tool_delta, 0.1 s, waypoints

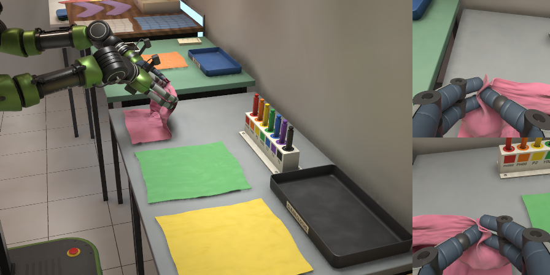R -102 528 1259, 73 65 23, 29 0 -96, 0, tips 0 -6 143, 12 7 145, -12 8 145. L -141 530 1412, 72 66 22, 29 -1 -96, 0, tips 0 7 143, 12 -7 145, -12 -6 145. Base. Camera 634, 0 46 89, 100 0 0

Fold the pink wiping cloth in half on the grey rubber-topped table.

R476501476499516500500t500507497i500496498m500494498 L478498478500509500500t500492496i500506498m500505498 B500500500
